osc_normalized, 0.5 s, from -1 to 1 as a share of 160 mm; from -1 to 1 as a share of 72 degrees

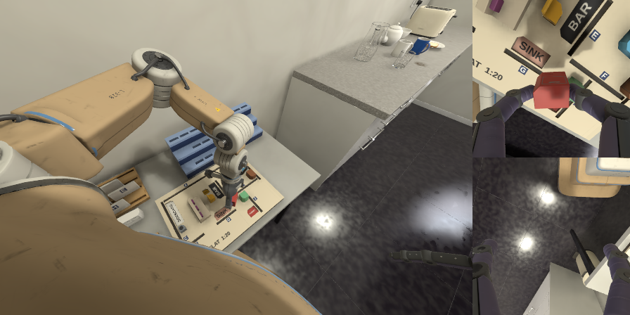R 281 -303 279, 0 0 -100, 0 100 0, 126, tips 0 -74 146, 0 74 147. L 300 169 107, 0 1 -100, 97 24 0, 33, tips 0 25 145, 0 -24 146. Base. Head 29 52. Camera 84 35 663, 54 30 -79, 48 -88 0

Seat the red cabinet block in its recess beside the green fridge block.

[0.000, -0.002, -0.001, 0.000, 0.000, 0.000, -1.00, 0.000, 0.000, 0.000, 0.000, 0.000, 0.000, 0.116, -0.421, -0.142, -0.004, -0.001, -0.436, 0.71, 0.000, 0.000, 0.000, 0.000, 0.000, 0.000, 0.000, 0.000, 0.000, 0.000, 0.000]
